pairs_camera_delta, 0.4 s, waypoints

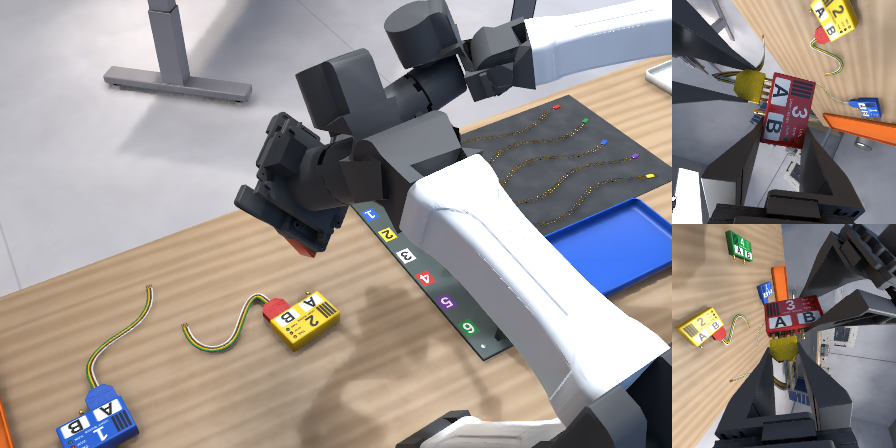R 0 -41 809, -82 57 -3, -30 -48 -83, 34. L -41 -13 758, -58 8 81, -35 88 -33, 50. Camera 757, -1 -72 -70

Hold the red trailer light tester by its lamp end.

R: position x=-4 y=-2 z=-1 rotation rx=+0.0 ry=-0.2 rz=+0.7 grip=-10 | L: position x=-2 y=-5 z=+0 rotation rx=+1.1 ry=-0.2 rz=+0.6 grip=-10
